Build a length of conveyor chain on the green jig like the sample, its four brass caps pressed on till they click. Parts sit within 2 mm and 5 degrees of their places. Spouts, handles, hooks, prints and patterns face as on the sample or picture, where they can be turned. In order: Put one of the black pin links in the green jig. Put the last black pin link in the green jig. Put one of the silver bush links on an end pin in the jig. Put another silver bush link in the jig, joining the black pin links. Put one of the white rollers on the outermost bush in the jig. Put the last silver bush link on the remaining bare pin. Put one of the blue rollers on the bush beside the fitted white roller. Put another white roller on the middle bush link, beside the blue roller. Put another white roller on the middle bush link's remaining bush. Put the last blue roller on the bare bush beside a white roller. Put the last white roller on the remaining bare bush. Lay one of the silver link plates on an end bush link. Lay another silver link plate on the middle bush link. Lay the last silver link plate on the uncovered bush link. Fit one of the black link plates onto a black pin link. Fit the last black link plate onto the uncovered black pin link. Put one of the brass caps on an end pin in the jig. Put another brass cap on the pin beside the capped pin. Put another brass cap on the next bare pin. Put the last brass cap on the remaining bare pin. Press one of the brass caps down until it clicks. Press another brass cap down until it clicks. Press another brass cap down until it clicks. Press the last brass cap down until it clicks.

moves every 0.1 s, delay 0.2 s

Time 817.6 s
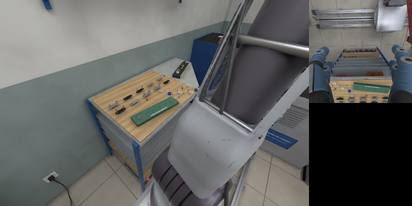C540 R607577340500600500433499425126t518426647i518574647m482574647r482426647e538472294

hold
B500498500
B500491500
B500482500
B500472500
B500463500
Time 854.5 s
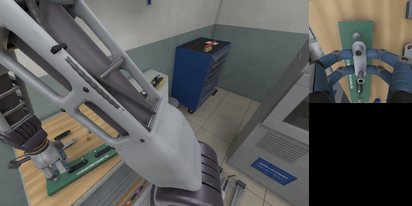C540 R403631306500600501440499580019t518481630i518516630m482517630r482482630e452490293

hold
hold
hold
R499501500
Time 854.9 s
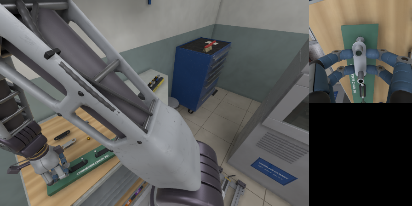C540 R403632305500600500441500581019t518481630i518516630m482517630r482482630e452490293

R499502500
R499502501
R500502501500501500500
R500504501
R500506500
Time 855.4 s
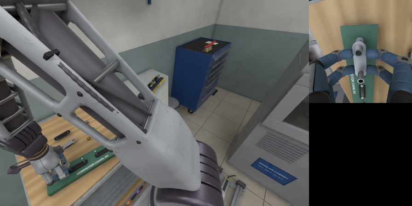C540 R402633305500600500441500581019t518481630i518516630m482517630r482482630e451491293

R500508500
R500510500
R500510500
R500510500
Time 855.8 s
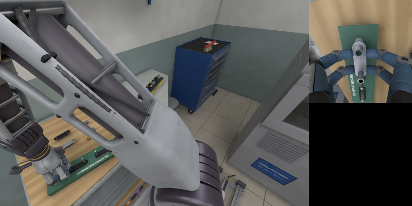C540 R402635305500600500441500581019t518481630i518516630m482517630r482482630e449492293

R501510500
R501510500
R500507500
R500505500
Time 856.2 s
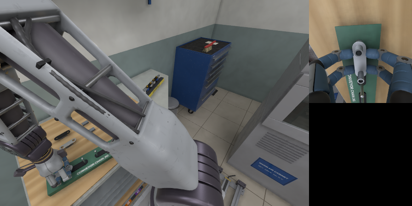C540 R402640305500600500441500581019t518481630i518516630m482517630r482482630e446495294

hold
hold
hold
Rt500502499i500496498m500495498r500505498
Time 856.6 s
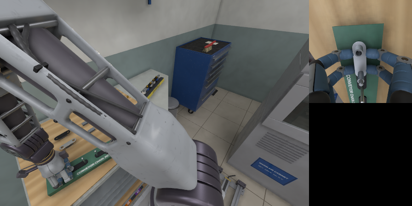C540 R402642305500600500441500581019t518481630i518516630m482517630r482482630e445496294

Rt500500499i500499500m500499500r500501500
R500499500t500499500i500501500m500501500r500499500
hold
R500499500t500499500i500501500m500501500r500499500
R500497500t500499500i500501500
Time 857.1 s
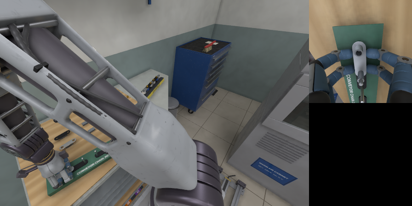C540 R402642305500600500441500581022t518480630i518518630m482519630r482481631e445496294

R500490500t500495500i500505499m500505499r500495499
R499483500i500506500m500506500r500494500
R495480502500499500500r500495500
R488481506500498500500i500503501
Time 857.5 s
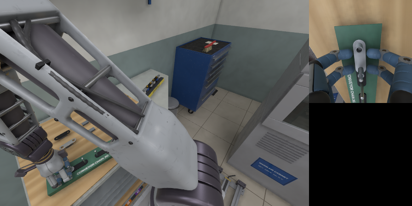C540 R402638305500600500441500581030t518476630i518522630m482522630r482477630e448494294

R475486513500497500500
R462490520500496500500
R455495524500495500500i500501500
R454497525500495500500
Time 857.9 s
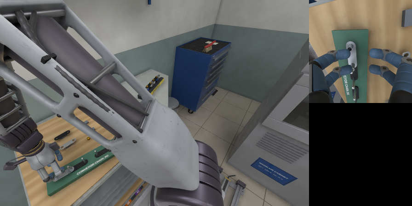C540 R395632309500600500439500579034t518474630i518524631m482525630r482475630e449493294

R454500524500495500500
R454501524500495500500
R454502524500495500500
R454503525500494501500
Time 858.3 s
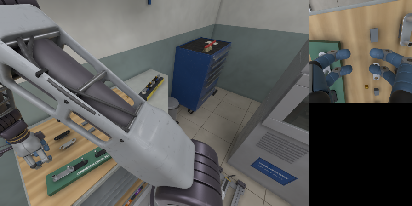C540 R373631321501600500432500573034t518474630i518525631m482525630r482475630e438504301

R455506524500494501500
R459510522501495501500
R470513515501497501500
R483512509500498501500
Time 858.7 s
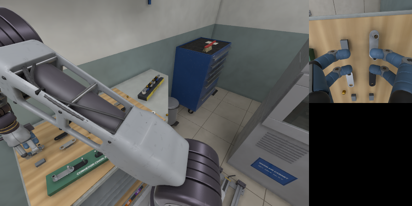C540 R356632330500600500427501568034t518474630i518525631m482525630r482475630e431515305

R493508504
R498503501
hold
hold
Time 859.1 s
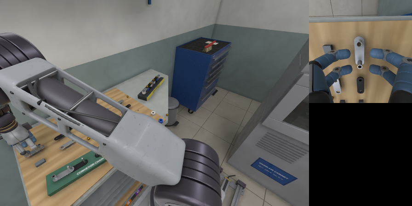C540 R349637333500600500425500566034t518474630i518525631m482525630r482475630e426525307

R500505500
R500512500
R500518500
R501520500t500502500i500498500m500499500r500501500
R501517500t500506500i500495500m500495500r500505500
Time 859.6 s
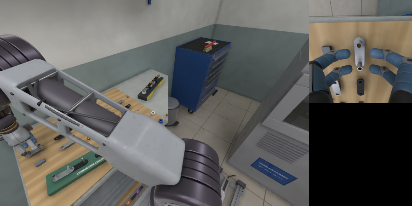C540 R349639333500600500425500566034t518474630i518525631m482525630r482475630e425526308

R500511500t500509500i500495500m500492500r500508500
Rt500504500i500495500m500496500r500505500
Ri500495500m500496500r500505500
Rt500496500i500495500m500496500r500500501
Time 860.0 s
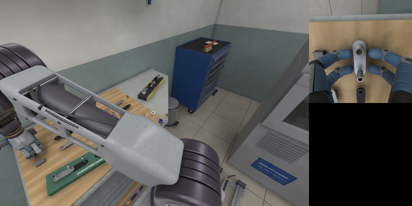C540 R350646333499600500425500566026t518480630i518522631m482521630r482479630e423530308

R500501500500500499500t500498500i500498499m500498499r500502499
Rt500502499i500495497m500494498r500506497
Rt500506497i500492495m500491495r500511494
R501499500
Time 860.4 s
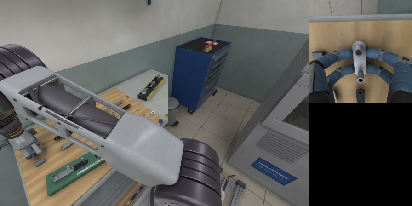C540 R349646333500600500425500566023t518479630i518518631m482518630r482480631e423531308

R501492500
R501483500500501500500
R507472499500502500500
R516465497500503500500
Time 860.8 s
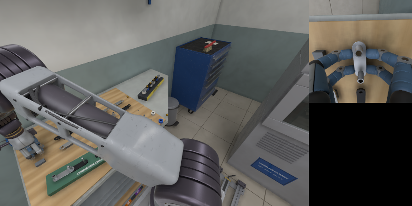C540 R350645333500600500425500566019t518481629i518516629m482517629r482482630e424530308

R529466496500503500500
R539474495500503500500
R548482493500504500500
R553488492500504500500
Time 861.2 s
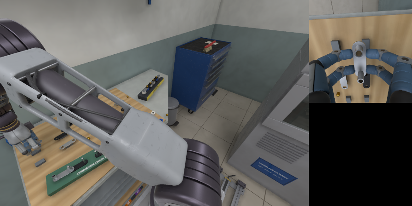C540 R359631332500600500428500569019t518481629i518516629m482517629r482482630e433513306

R556493492500504499500
R556496493500504499500
R556499492500504499500
R556500492500504499500
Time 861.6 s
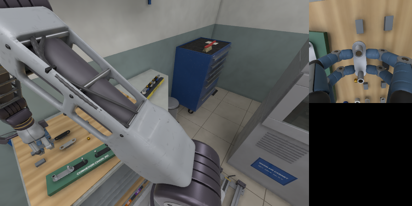C540 R378627329500600500432499573019t518481629i518516629m482517629r482482630e443501304

R556501492500504499500
R556501493500504500500
R554504492500504500500
R550507493500504499500
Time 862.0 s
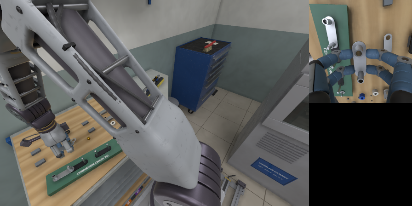C540 R402627325500600501436500577019t518481629i518516629m482517629r482482630e455490303

R536511495
R520512497499501500500
R508508499499501500500
hold
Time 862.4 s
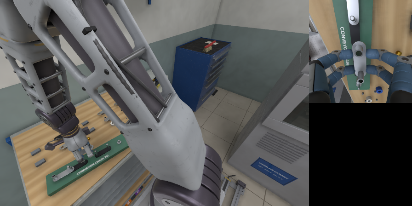C540 R422630323500600501440499580019t518481629i518516629m482517629r482482630e463485302

hold
hold
R500503499
R500506499
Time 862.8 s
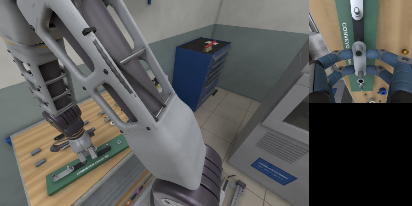C540 R425632322500600500441500581019t518481629i518516629m482517629r482482630e463485303

R500507499
R500507500
R500508500
R500509500
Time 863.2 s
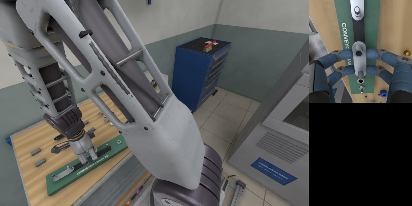C540 R425634322500600500441500581019t518481629i518516629m482517629r482482630e461487304

R500510500
R500510500
R500510500
R500510500
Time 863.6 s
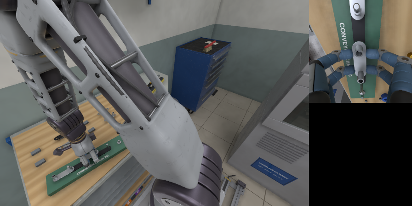C540 R425638322500600500441500581019t518481629i518516629m482517629r482482630e458489305

R500508500
R500504500
R500502500
hold
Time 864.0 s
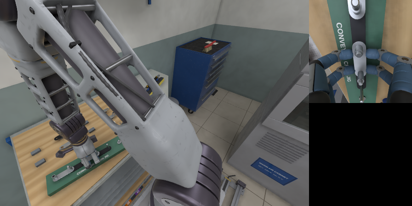C540 R424642322500600500441500581019t518481629i518516629m482517629r482482630e455492307

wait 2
R500499500t500502499i500496499m500495498r500505498
Rt500501500i500499500m500499500r500501500
R500499500t500499500i500501500m500501500r500499500
hold
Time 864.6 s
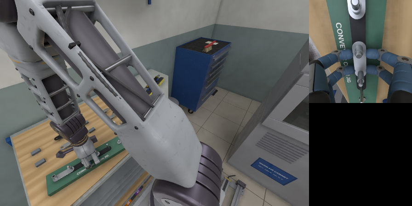C540 R424642322500600500441500581019t518481629i518516629m482517629r482482630e455492307

R500499500t500499499i500501499m500501499r500499499
R500496500t500499500
R500489500t500495500i500505500m500505500r500495500
R500482500501501500500i500506501m500506501
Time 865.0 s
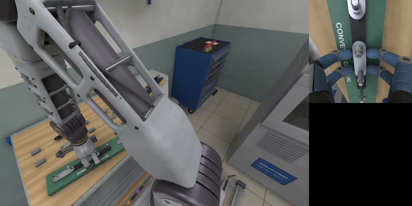C540 R424642322500600500441500581023t518479629i518518629m482519630r482480630e455492307

R501479503501504500500t500497501
R502480508500508500500t500501501i500502501m500501501r500499501
R504486517499513499500t500498501i500504501m500503501r500497501
R505491524500517500500
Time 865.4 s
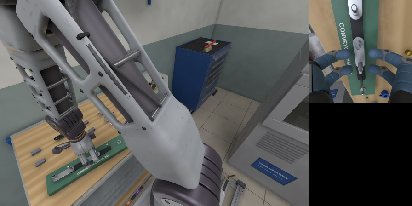C540 R425635323500600501444499583032t518475630i518523630m482524630r482476630e460488304

R506495528500519500500
R507496528500520500500
R507498529500520500500
R507499529500520500500
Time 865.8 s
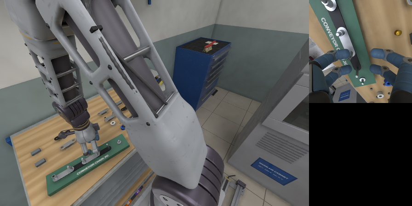C540 R427631333500600500466500594037t518473630i518527631m482526631r482474631e465486308

R507500529500520500500
R507500529500519500500
R507499529501519500500
R507501528501519499500
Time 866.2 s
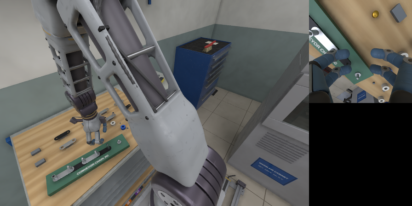C540 R430630345500600500496500600038t518473630i518527631m482526631r482473631e467487314

R507502528500520499500
R507503529500520500500
R507503529500519500500
R507505528500519500500
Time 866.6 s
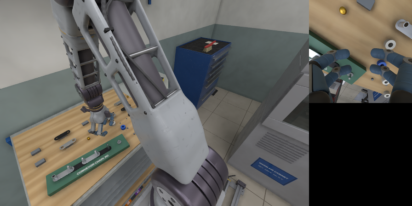C540 R434631359500600500528500596038t518473630i518527631m482526631r482473631e470489323

R506508527501520500500
R506511526501520500500
R505515522500518500500
R505517517500517500500
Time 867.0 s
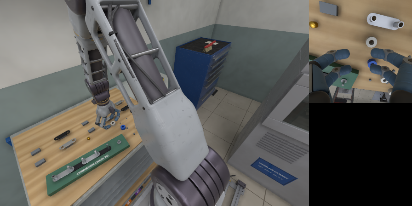C540 R436634370501600500554500584038t518473630i518527631m482526631r482473631e470494330

R502516510501513500500
R501512504501509500500
R500506500
R500502500500501500500
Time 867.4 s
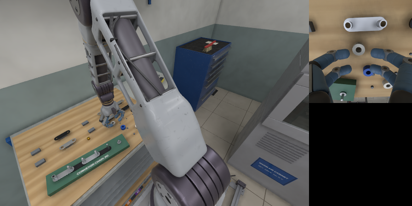C540 R438640375501600500570500572038t518473630i518527631m482526631r482473631e468498336

hold
hold
R501503499500497500500
R502506497500494500500
R503508497500491500500
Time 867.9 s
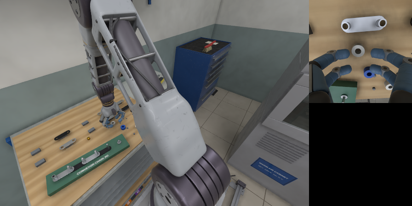C540 R438641375501600500570500571038t518473630i518527631m482526631r482473631e468499336

R502509498500491500500t500504500i500498500m500498500r500502500
R501512499500494500500t500507500i500495500m500495500r500505500
R500512499i500495500m500495500r500505500
R500508500i500495500m500495500r500505500
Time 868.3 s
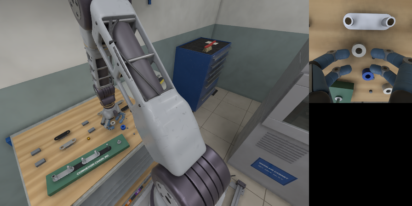C540 R438644374501600500562500578037t518474631i518527631m482526631r482474631e467500337

R500502500i500495500m500495500r500505500
Rt500497500i500498499m500498499r500502499
Rt500500498i500494497m500494497r500505497
Rt500505497i500490495m500491495r500509495
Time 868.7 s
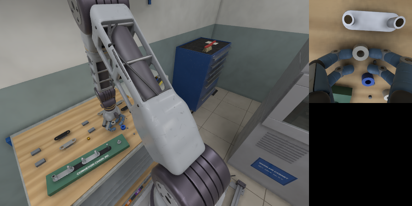C540 R438647374501600500561500580026t518480631i518522631m482520631r482479631e466502339

Rt500507496i500490495m500490495r500510495
R500499500t500509497i500489496m500491496r500510496
R500493500500499500500t500510497i500488496m500494498r500507498
R500485499500497500500t500509498m500497500r500503500
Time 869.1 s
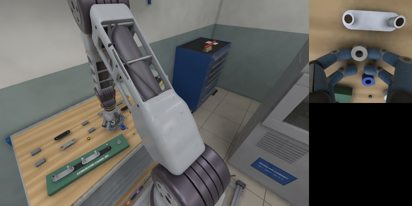C540 R439647374501600500561500579024t518479629i518519629m482512627r482487626e466502339

R497475495500492500500t500506498i500490496m500501502r500499502
R494469489500486500500t500504498i500492497m500504503r500496503
R488469480500483500500t500503498i500494498m500505503r500495503
R484475471500482500500t500503499i500495499m500505503r500494503
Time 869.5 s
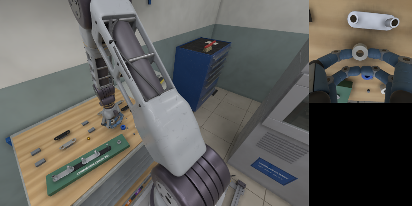C541 R438641373500600500556500583023t518480631i518519631m482508626r482493626e468498335

R481482464499481500500t500502499i500496499m500504502
R480487462499481500500i500496499m500503501r500496501
R479492460500481500500t500502499i500497499m500503501r500497501
R478495460500481500500
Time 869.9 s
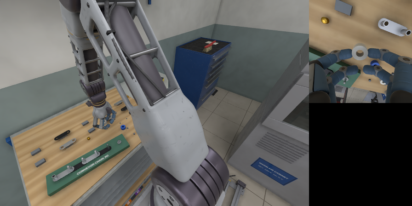C540 R432630362500600500533500595024t518479631i518520631m482513629r482487629e469490324

R478498460499481500500t500501500
R478500460499481500500
R479500459500480500500m500501500
R479500459500480500500t500502499r500499500
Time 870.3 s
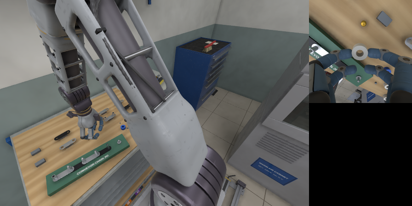C540 R422628343501600500501500600025t518479631i518520631m482515630r482484630e464488311

R478500459499481500500i500498499
R478501460499481500500i500497499
R478502459499481501500t500503499m500499500r500501500
R479503459500481501500t500504498i500495498m500498499r500502499
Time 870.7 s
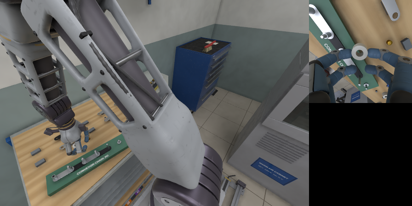C540 R414628328501600500476500597025t518478631i518520631m482516630r482484630e460487304

R479505461500482500500m500497499r500503499
R481507465499483500500m500498499
R487511476499487500500t500503499r500501500
R493512487500492500500t500502499i500496498m500501500r500499500
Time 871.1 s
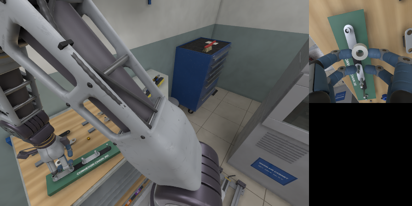C540 R404629311501600501450500587024t518479631i518520631m482515629r482485629e455489295

R497508495
Rm500502501r500498501
R500500500499500501500t500501500i500497499
hold
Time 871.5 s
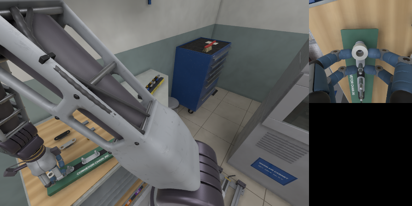C540 R400633304501600501439500579024t518479631i518520631m482514629r482485629e450492292

hold
R501501501
R501502501
R500504501r500499500
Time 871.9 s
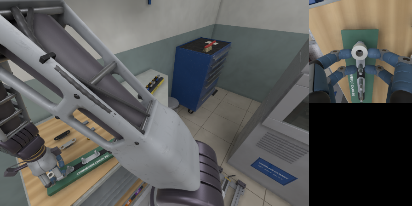C540 R400634304500600500439500579025t518478631i518520631m482516630r482484630e450492292

R500506500
R500508500t500502499
R500508500
R500509500t500503499i500496499m500499500r500501500
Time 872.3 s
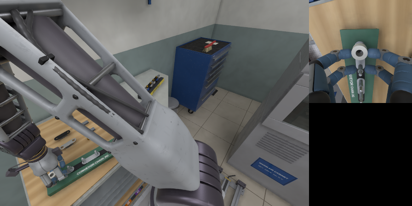C540 R401635304500600500439500579025t518478631i518520631m482516630r482484630e449493293

R500508500t500504498i500496498m500499499r500502499
R500507500m500498499
R500504500
Rt500502499
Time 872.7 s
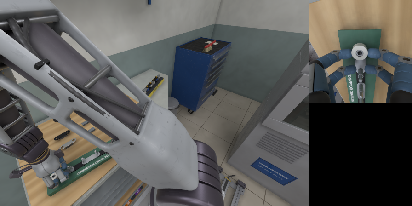C540 R401639304500600500439500579025t518479631i518520631m482515630r482484630e446495293

Rm500501500
Rm500501500
hold
Ri500497499
